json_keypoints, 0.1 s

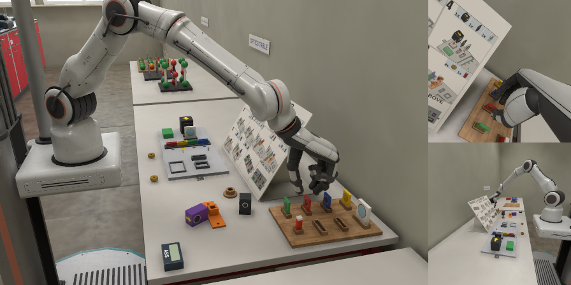R 682 -354 95, 0 -1 -100, 100 -2 0, 22, tips 21 45 177, 34 88 178, 9 88 178, -14 57 94, -30 56 84. Base. Camera 248 -1117 592, 21 89 -40, 97 -23 -1
{"arm": {"points": [682.2, -352.8, 215.4, 660.9, -353.6, 95.5, 702.8, -354.2, 95.4], "thumb": [21.5, 45.0, 176.8], "index": [33.7, 88.1, 177.7], "middle": [9.3, 88.2, 178.0], "ring": [-14.1, 57.0, 93.7], "little": [-30.1, 55.5, 84.3]}, "base": [0.0, 0.0, 0.000]}

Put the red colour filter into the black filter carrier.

{"arm": {"points": [683.3, -352.5, 211.3, 661.9, -353.2, 91.4, 703.9, -353.9, 91.3], "thumb": [21.7, 44.3, 176.8], "ring": [-14.1, 56.9, 93.7], "little": [-30.3, 56.4, 83.4]}}
